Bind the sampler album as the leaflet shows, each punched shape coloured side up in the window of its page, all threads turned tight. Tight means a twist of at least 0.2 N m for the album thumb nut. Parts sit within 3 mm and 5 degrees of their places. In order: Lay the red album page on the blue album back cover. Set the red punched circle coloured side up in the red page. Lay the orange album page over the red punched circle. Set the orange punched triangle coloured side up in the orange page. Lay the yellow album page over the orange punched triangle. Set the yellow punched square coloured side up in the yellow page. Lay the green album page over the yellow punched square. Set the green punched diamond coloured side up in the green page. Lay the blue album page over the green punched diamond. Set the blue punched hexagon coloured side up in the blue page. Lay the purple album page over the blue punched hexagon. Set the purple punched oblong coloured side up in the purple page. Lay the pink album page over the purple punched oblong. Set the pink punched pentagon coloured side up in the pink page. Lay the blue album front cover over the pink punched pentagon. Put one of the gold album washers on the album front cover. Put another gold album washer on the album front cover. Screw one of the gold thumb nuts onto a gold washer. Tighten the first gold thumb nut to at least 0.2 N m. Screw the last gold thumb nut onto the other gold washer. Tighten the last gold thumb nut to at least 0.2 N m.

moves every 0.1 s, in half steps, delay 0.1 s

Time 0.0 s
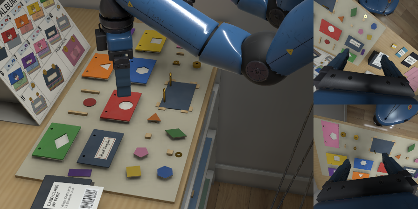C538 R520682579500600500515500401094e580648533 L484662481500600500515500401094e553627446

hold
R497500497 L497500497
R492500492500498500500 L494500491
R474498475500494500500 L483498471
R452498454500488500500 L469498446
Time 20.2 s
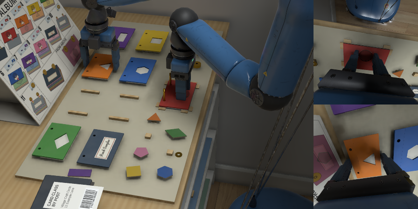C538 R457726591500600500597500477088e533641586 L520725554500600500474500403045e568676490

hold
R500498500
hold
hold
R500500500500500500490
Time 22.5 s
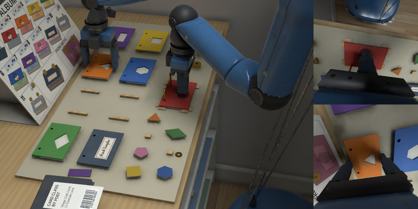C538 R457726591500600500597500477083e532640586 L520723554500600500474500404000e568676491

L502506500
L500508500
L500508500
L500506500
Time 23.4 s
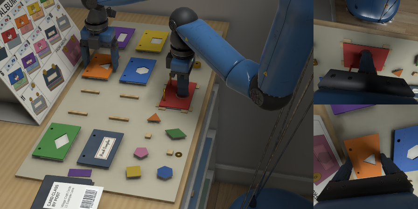C538 R457726591500600500597500477083e532640586 L520725554500600500474500404000e568676491

hold
L498500500
L498494500500500500540
L498490500500500500540
L500488500500500500540
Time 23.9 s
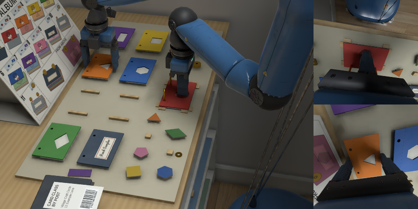C538 R457726591500600500597500477083e532640586 L520725554500600500474500404000e568676491

L502492500500500500540
hold
hold
L500500500
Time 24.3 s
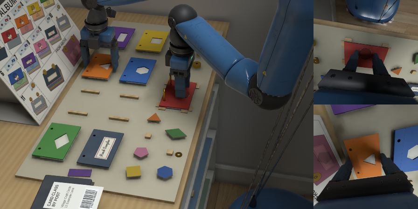C538 R457726591500600500597500477083e532640586 L520723554500600500474500404046e567676491

hold
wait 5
L502502500
hold
hold
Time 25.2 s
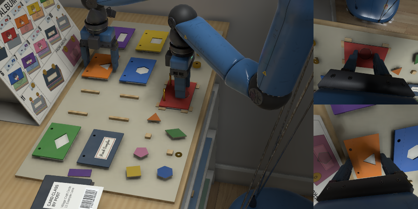C538 R457726591500600500597500477083e532640586 L520723554500600500474500404046e568676491

L500498500500500500460
L500498500500500500460
L500500500500500502460
L500500500500500500460
L500500500500500500469
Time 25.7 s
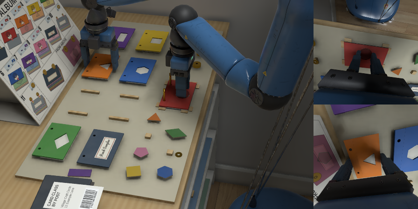C538 R457726591500600500597500477083e532640586 L520723554500600500474500404023e568676491

hold
hold
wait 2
L502504500
L502508500
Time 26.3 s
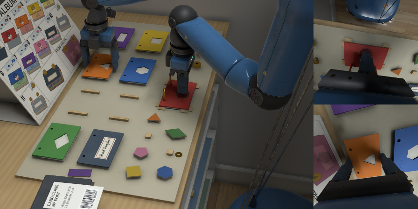C538 R457726591500600500597500477083e532640586 L520724554500600500474500404000e568676491

L500508500
L500506500
L500504500
hold
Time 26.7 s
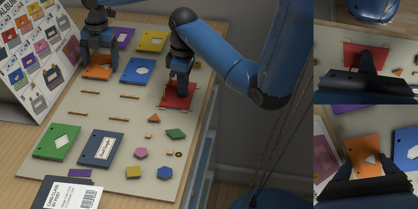C538 R457726591500600500597500477083e532640586 L520725554500600500474500404000e568676491

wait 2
L500504500
hold
L500500500
L500494500500500500540
L500490500500500500540
L500488500500500500540
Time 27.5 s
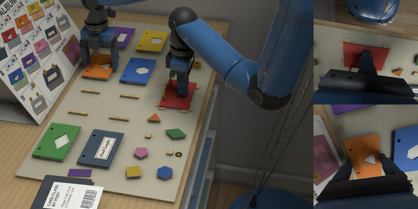C538 R457726592500600500597500477083e532640586 L520724554500600500474500404000e568676491

L500492500500500500540
L500496500500500500538
hold
hold
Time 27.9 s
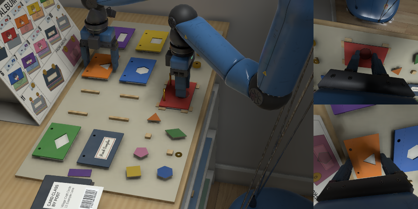C538 R457726591500600500597500477083e532640586 L520723554500600500474500404044e568676491

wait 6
L502500500
hold
hold
L500500500500500500460
L500500500500500500460
L500500500500500500460
hold
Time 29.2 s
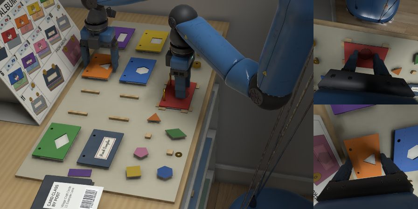C538 R457726591500600500597500477083e532640586 L520723554500600500474500404046e568676491

L500500500500500500461
hold
hold
hold
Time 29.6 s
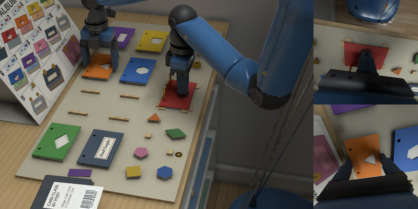C538 R457726591500600500597500477083e532640586 L520723554500600500474500404001e568676491

hold
L500504500
L500508500
L502508500
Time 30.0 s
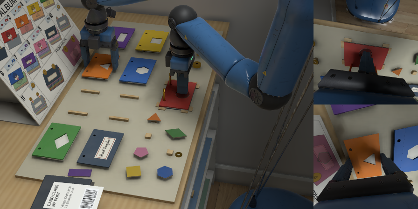C538 R457726591500600500597500477083e532640586 L520724554500600500474500404000e568676491

L502506500
L500504500
L498502500
hold
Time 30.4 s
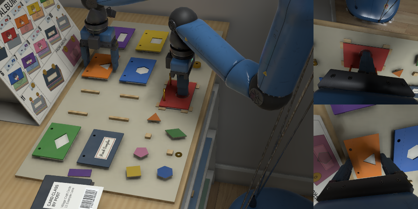C538 R457726591500600500597500477083e532640586 L520725554500600500474500404000e568676491

L498502499
hold
hold
L500494500
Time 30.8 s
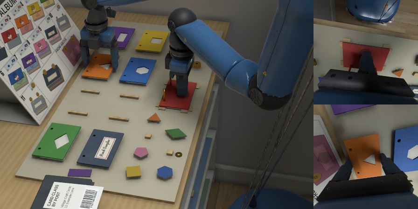C538 R457726592500600500597500477083e532640586 L519725554500600500474500404000e568676491

L500490500500500500540
L500488500500500500540
L500488502500500500540
L500492502500500500540
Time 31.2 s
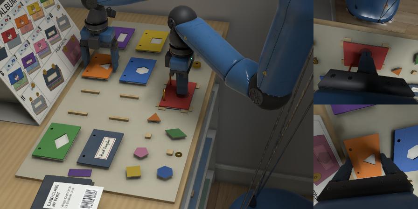C538 R457726591500600500597500477083e532640586 L519723554500600500474500404015e567676491

L502498500500500500531
hold
hold
hold
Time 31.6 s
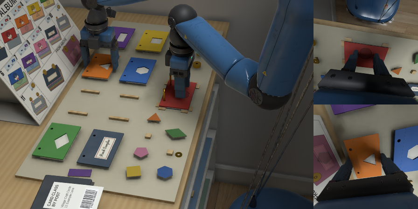C538 R457726591500600500597500477083e532640586 L520723554500600500474500404046e567676491

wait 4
R501486498 L494486493500498500500
R507470494 L488472482500498500495
R524458486 L477464464500496500500
R540452476 L469464446500494500500
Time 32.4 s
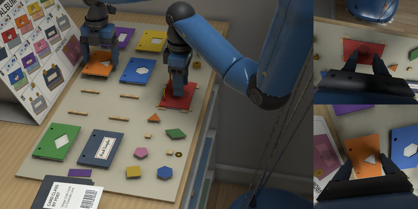C538 R458721591500600500597500477083e535644586 L518719551501600500475500403046e567676491

R555456465 L460468433500494500500
R578472447 L448480416498492500500
R600490434 L438496401498490500500
R614498426 L441516403500492500500
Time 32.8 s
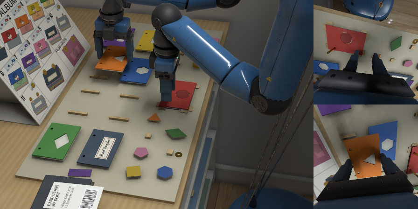C538 R473713582499600500597501477083e550658582 L507713534501600500481501402041e567677487

R622500423 L447528414499492502500
R625502420 L466530442499494502500
R624502422 L483524471
R609502432 L493514489
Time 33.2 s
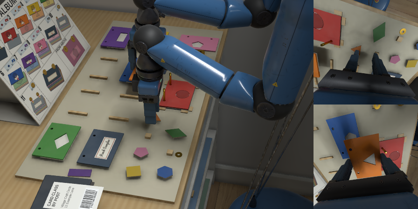C538 R499713565499600501597501477083e573672577 L498719519500600501485501401041e568677483

R591502442
R561502461 L498500500
R532502478
R512502491
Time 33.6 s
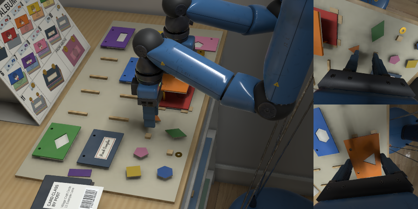C538 R516713555500600501597500477083e589676577 L498720518500600500485500401041e568677483

hold
hold
hold
R500502500500500502500
